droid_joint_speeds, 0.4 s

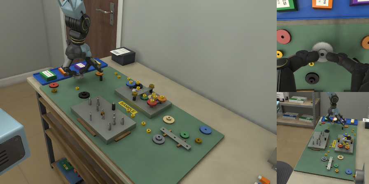R joints -29 51 -3 98 16 27 28, 686 341 66, 3 11 -99, 97 -26 0, 15, tips 0 -21 158, 30 125 157, 0 17 160, -30 118 163. Torso joints 555. Camera 47 -420 596, 72 44 -54, 57 -82 10

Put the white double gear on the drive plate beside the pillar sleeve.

[0.31, -0.28, 0.11, 0.49, -0.03, -0.19, -0.30, 1.00, 0.000, 0.000, 0.000, 0.000, 0.000, 0.000, 0.000, 0.000, 0.000, 0.000, 0.000, 0.000, 0.000]
